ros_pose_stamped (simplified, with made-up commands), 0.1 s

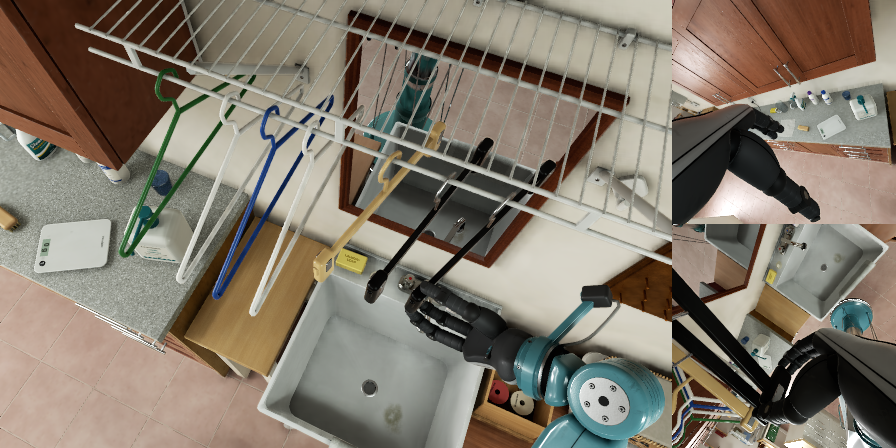R 191 -590 1715, 82 57 1, 2 -1 -100, 55, tips 16 10 124, 21 79 125, 4 80 125. L 404 240 1840, -7 0 -100, -100 0 7, 96, tips 15 12 123, 21 -106 124, 4 -106 125. Camera 63 -412 2272, 43 -17 -89, -34 -94 2
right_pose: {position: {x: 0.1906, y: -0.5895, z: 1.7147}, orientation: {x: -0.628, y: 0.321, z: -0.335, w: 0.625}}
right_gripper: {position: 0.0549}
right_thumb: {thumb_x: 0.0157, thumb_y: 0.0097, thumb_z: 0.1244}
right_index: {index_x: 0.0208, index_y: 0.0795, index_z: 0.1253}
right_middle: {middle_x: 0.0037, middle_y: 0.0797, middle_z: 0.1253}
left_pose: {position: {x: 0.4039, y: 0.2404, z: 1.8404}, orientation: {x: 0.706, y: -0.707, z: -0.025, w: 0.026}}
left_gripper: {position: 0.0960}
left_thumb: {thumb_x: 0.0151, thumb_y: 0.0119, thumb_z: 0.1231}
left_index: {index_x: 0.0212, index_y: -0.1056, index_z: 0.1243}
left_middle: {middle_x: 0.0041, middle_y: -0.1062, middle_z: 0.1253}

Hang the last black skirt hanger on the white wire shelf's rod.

right_pose: {position: {x: 0.1903, y: -0.5896, z: 1.7148}, orientation: {x: -0.627, y: 0.321, z: -0.335, w: 0.625}}
right_gripper: {position: 0.0563}
right_thumb: {thumb_x: 0.0158, thumb_y: 0.0095, thumb_z: 0.1243}
right_index: {index_x: 0.0207, index_y: 0.0802, index_z: 0.1253}
right_middle: {middle_x: 0.0038, middle_y: 0.0805, middle_z: 0.1252}
left_pose: {position: {x: 0.4036, y: 0.2406, z: 1.8407}, orientation: {x: 0.706, y: -0.707, z: -0.025, w: 0.026}}
